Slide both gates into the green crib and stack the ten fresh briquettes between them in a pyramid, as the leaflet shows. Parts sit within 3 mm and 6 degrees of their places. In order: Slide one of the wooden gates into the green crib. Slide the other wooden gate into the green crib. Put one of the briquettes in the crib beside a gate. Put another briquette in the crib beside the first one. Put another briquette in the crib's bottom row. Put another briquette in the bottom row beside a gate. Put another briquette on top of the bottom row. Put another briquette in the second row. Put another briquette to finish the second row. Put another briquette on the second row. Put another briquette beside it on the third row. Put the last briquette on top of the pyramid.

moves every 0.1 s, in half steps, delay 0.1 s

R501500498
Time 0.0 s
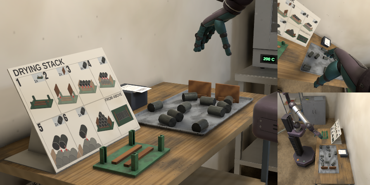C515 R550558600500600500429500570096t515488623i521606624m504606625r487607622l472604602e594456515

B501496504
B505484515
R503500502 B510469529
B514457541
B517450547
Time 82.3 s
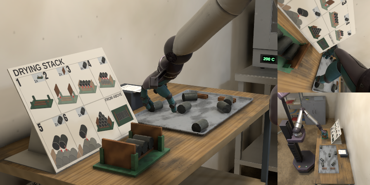C515 R513598584528590533423500564074t515502625i524591626m507591625r490540566l479539559e555495491

R592508622486526514500
R592508622489526514500
R592508622488526516500
R591508620488526516500
R591508620488524516500
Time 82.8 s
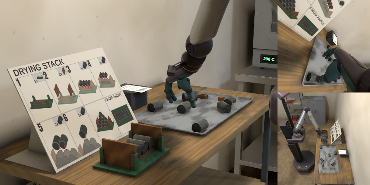C515 R531600608524595519436500577074t515502625i524591626m507591625r490540566l479539559e553478531

R591506618489524517500
R592506619489524517500
R594508620491526518500
R594508623491526518500
R594510623491526518500
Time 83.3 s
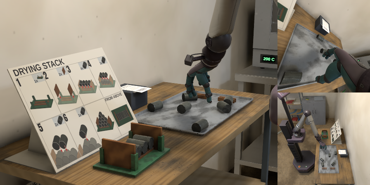C515 R548603632515598508450500587074t515502625i524591626m507591625r490540566l479539559e567473566

R595508621492526519500
R597510620494526518500
R590512609494524518500
R578518598495522516500
R561524574497518513500
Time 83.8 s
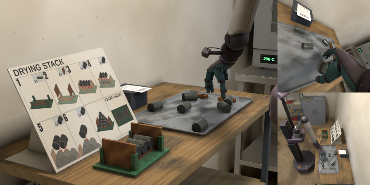C515 R565605655504600501466500594074t515502625i524591626m507591625r490540566l479539559e588476590

R545528553497514510500
R528526530
R514520514
R506510505502502501500
hold
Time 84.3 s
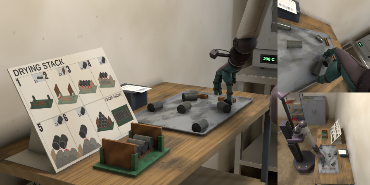C515 R571610662500600499471500596074t515502625i524591626m507591625r490540566l479539559e595481597

hold
hold
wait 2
R499498494
hold
hold
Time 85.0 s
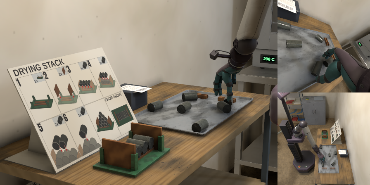C515 R571610662500600500472500596074t515502625i524591626m507591625r490540566l479539559e594481597

hold
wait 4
R501510498t500504500i500496500m500495500
R502522497
R502540497t500504500i500496500m500495500
R502548497t500504500i500495500m500495500
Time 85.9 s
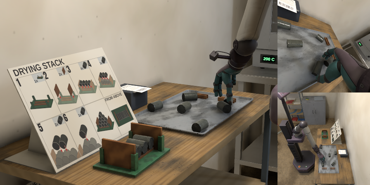C515 R571612662500600500472500596067t515505625i524588625m507587625r490540566l479539559e594483599

R502546497t500504500m500495500
R502534497500500500500i500495500m500495500
Rt500504500i500495500m500495500
R501508498t500504500i500495500m500495500
Rt500504500i500495500m500495500
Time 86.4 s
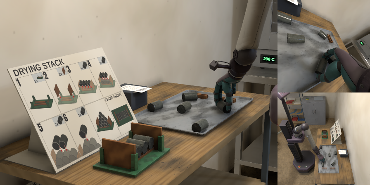C515 R571620662500600500472500596055t515510625i524581625m507580625r490540566l479539559e593487603

Rt500499500i500495500m499500500
Rt500500499i500499500m500499500
R501498498t500506499i500498499m500497499r500500499
R501484498t501513499i500496499m500494499r500500497l501501498
R500466497t501516499i499494499m500493498
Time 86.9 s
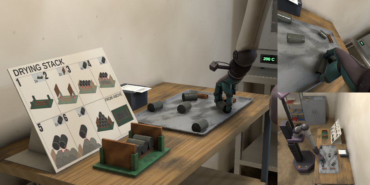C515 R571620662500600500472500596052t515511624i524578625m507578625r490540566l479539559e593487603

R499434494500496500500r500500497l501501497
R493408487500494500500t501516498i499492499m499491498r500500497
R477400464500488500500r500500497l500500498
R460408438500484500500r500500497l500500498
R440436412500480500500
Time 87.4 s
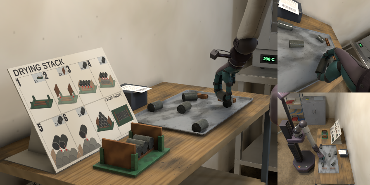C515 R569606659500600500468500595050t515512624i523578625m506577625r490540561l479540555e596475592

R427462396500480500500r500501497l500501498
R420482385500480500500
R419490383500480500500
R419492383498480499500t500515498r500501498l500501498
R419494383499478502500
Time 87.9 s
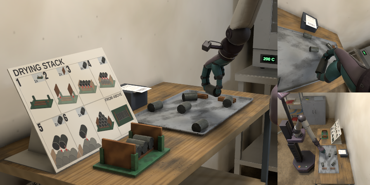C515 R554599638500600500455500589050t515512624i523578625m506577625r490541558l479541553e587469578

R418494381499478502500
R419494383500478500500r499501499
R418492381500480500500
R419494383498480499500
R419492383499480502500e463494427
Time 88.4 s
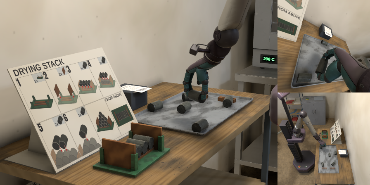C515 R537598614500600500442500582050t515512624i523577625m506577625r490542556l478541551e577466563

R419494383499478502500e466496427
R419494383499478502500e465498421
R419494383500478500500e465502416
R419494383500480500500e467504410
R419494383500480500500e470508405
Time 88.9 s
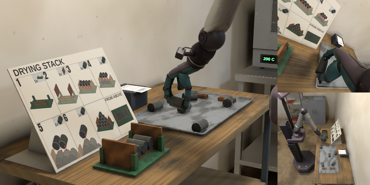C515 R520597590500600500431500572050t515512624i523577625m506577625r490542556l478541551e570466547

R419492383500480500500e471512401
R419492383500478500500e476516395
R418492381499478502500
R419494383499478502500
R419492383499480502500
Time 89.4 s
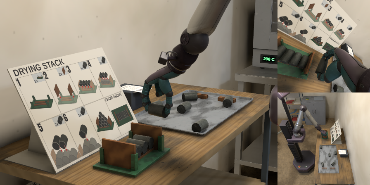C515 R503596567500600499421500561050t515512624i523577625m506577625r490542556l478541551e565469526

R421492387500480500500
R428496394500480500500
R438502408502482501500
R452510429500486503500
R466518450499490502500t499516498m501492498r500501500
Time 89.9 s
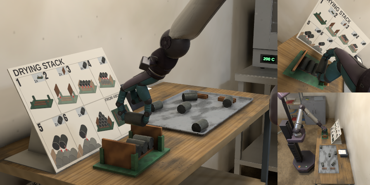C515 R488596545500600500414500550050t515512624i523577625m506577625r490542556l478541551e563477505

R481518472
R491516485
hold
hold
hold
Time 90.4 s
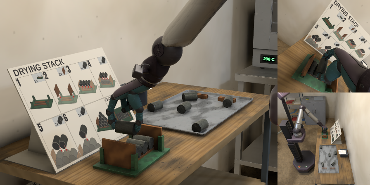C515 R485599540500600499412500547050t514512624i524577625m507577625r490543556l478542551e561479505

Rt502515498
hold
hold
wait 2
R505498504
hold
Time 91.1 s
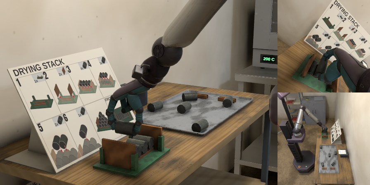C515 R484599540500600499412500547050t515512624i524577625m507577625r490543556l478542551e561479505

hold
hold
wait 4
R503512500
R503526500
R500540500
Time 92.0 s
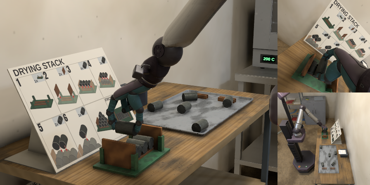C515 R485600540500600499412500547050t515512624i524577625m507577625r490543556l478542551e559480506

R502546501t502516498m499491498
R502542501
R503530500
R503516500
hold
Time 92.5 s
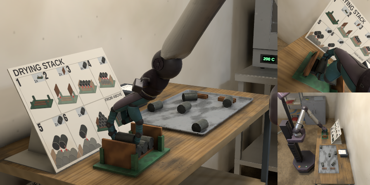C515 R484608540500600499412500547050t516512624i524577625m506577625r490543556l478542551e554482511

hold
hold
hold
Rt500508500i500496500m500496499
Rt499500500i500499500m500499500
Rt500498500i500502500m500502500
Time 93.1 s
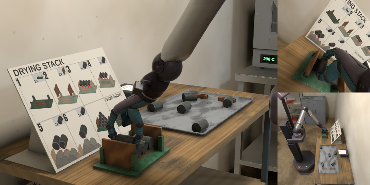C515 R485609540500600499412500547051t516511624i524577625m506577625r490543556l478542551e553482512

Rt500496500i500505500m500504500
Rt500491500i500512500m500513500r500499502l500499501
Rt500491500i500512500m500513500r500499504l500499504
Rt500495500i500508500m500509500l500499503
Rr500499506l501499505
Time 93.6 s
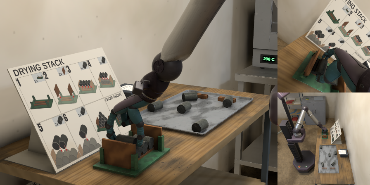C515 R485609540500600499412500547073t515502624i524590625m506590625r490542559l478540553e553482512

Rt500501500l501499504
R502496501r500499505l501499504
R502488501r500500502
R502474501r500500502l500500502
R507454511501504498500l500500501
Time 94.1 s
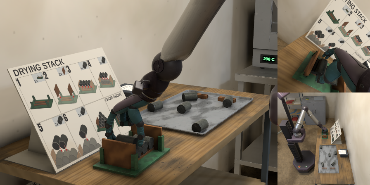C515 R484608540500600499412500547074t515502624i524591625m506591625r490541565l479539559e554482511

R514432524501512498500
R524430550500522500500
R538450581500534503500
R548478610502542501500
R553496626500548500500
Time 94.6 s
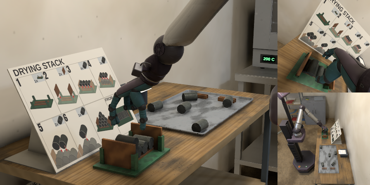C515 R488597549500600499419500558074t515502624i524591625m506591625r490541566l479539560e561481502

R557506632500548500500e468530495
R558508633500548500500e459534503
R560510634500548500500e454538510
R560508634501550498500e449542513
R559508631501550498500e445546518
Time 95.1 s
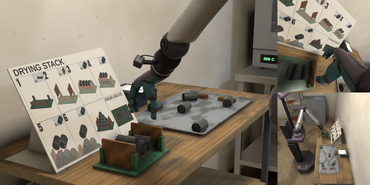C515 R499599575500600499443501582074t515502624i524591625m506591625r490541566l479539560e553487503

R559508631503550500500e441552522
R559508631502548501500e438558530
R560508634502548501500e436566536
R560508634500548500500e435570543
R558510633500550500500
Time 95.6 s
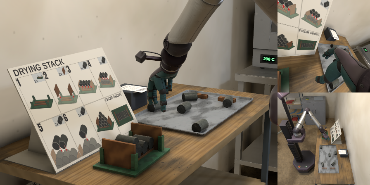C515 R510601602500600500474500597074t515502624i524591625m506591625r490541566l479539560e541498510

R558508633500550500500
R559508631501548498500
R561508632501548498500
R561510632501548498500e451582584
R559510631502548501500e458586595
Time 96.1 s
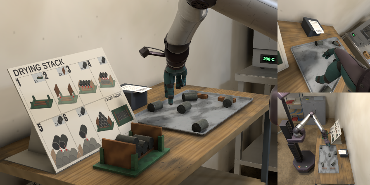C515 R521602629500600500508500600074t515502624i524591625m506591625r490541566l479539560e529513525

R558508630502548501500
R554512622502546501500
R550516608500542500500
R542522589500534500500
R532526563500526500500
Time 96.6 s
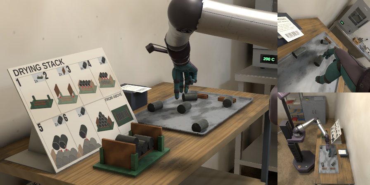C515 R531605654500600500539500592074t515502624i524591625m506591625r490541566l479539560e524528544

R520526539502516501500
R512520520
R505514509500504500500
hold
R502502501
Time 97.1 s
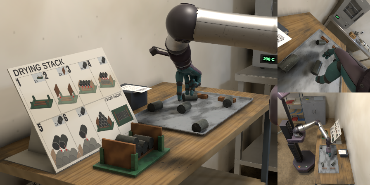C515 R534610660500600500548500588074t515502624i524591625m506591625r490541566l479539560e524533550

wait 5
R501500498
hold
hold
R503510500t500506500i500495500m500495500
R503524500e497526500
R503540500502502501500i500495500m500495500e498532503
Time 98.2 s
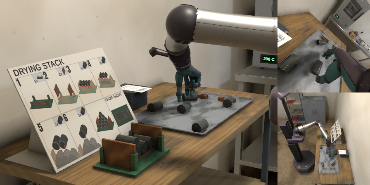C515 R534611660500600500548500588069t515505624i524588625m506589625r490541566l479539560e524534550

R503550500t500505500i500495500m500495500e498536506
R500546500t500505500i500495500m500495500e499530504
R502536501t500505500i500495500m500495500e499528504
R502522501t500504500i500495500m500495500e501514506
R503510500t500504500i500495500m500495500e499508502
